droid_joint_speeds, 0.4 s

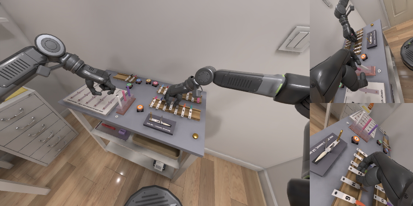R joints 113 52 -111 100 112 -43 -22, 521 -167 45, 2 3 -100, 49 87 3, 10, tips 15 34 125, 24 59 126, 7 59 125, -9 41 63, -22 39 57. L joints 99 42 -75 80 121 -82 -54, 523 154 140, 0 -5 -100, 6 100 -5, 13, tips 17 -27 106, 18 -67 107, 7 -43 74, -9 -40 66, -21 -39 59. Torso joints 211. Base. Head -8 38. Camera 141 -12 449, 70 -11 -71, -14 -99 2

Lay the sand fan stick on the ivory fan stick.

[0.61, -0.21, -0.42, 0.47, -0.91, -0.04, 1.86, 1.00, 0.000, 0.000, 0.000, 0.000, 0.000, 0.000, 0.000, 0.000, 0.000, 0.000, 0.000, 0.000, 0.000, 0.000, 0.000, 0.00, 0.00, 0.00, 0.00, 0.00, 0.00, 0.00, 0.87, 0.000, 0.000, 0.000, 0.000, 0.000, 0.000, 0.000, 0.000, 0.000, 0.000, 0.000, 0.000, 0.000, 0.000, 0.000, -0.001, 0.000, 0.000, 0.000, 0.00, 0.00]
